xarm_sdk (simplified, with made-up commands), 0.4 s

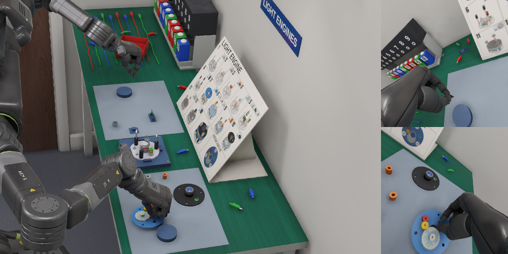R 458 -310 24, 0 0 -100, 99 -12 0, 0, tips 16 38 124, 17 56 125, 6 44 67, -10 41 60, -21 40 54. L 503 318 94, 11 5 -99, -91 -40 -12, 0, tips 15 -40 124, 17 -52 125, 6 -45 62, -10 -43 56, -22 -42 51. Base. Camera 163 -1469 1246, 24 76 -60, 97 -25 8
right.set_servo_cartesian([458.0, -309.7, 23.7, 180.0, 0.0, 83.2])
right.set_gripper_position(0)
right.move_thumb(15.6, 38.4, 124.1)
right.move_index(16.5, 56.0, 125.3)
right.move_middle(6.5, 43.9, 67.3)
right.move_ring(-9.7, 41.0, 60.2)
right.move_little(-21.2, 40.3, 54.1)
left.set_servo_cartesian([503.5, 318.3, 94.3, -173.3, -0.1, -66.4])
left.set_gripper_position(0)
left.move_thumb(15.2, -39.9, 123.6)
left.move_index(17.1, -51.8, 125.1)
left.move_middle(6.4, -44.7, 62.4)
left.move_ring(-10.0, -43.0, 55.9)
left.move_little(-21.7, -41.9, 50.7)
base.move(0.0, 0.0, 0.0)

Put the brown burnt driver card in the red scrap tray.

right.set_servo_cartesian([457.9, -309.2, 23.7, 180.0, 0.1, 83.1])
right.move_thumb(16.5, 43.2, 122.5)
right.move_index(17.1, 52.1, 124.1)
right.move_middle(6.5, 43.9, 67.1)
right.move_ring(-9.8, 41.0, 60.1)
right.move_little(-21.5, 40.3, 53.8)
left.set_servo_cartesian([519.8, 426.1, 86.8, -173.2, 0.2, -61.6])
left.move_thumb(16.0, -48.0, 120.7)
left.move_index(18.5, -43.0, 121.7)
left.move_middle(6.4, -44.7, 62.2)
left.move_ring(-10.3, -42.5, 55.9)
left.move_little(-21.3, -41.9, 50.6)
base.move(0.0, -0.1, 0.0)
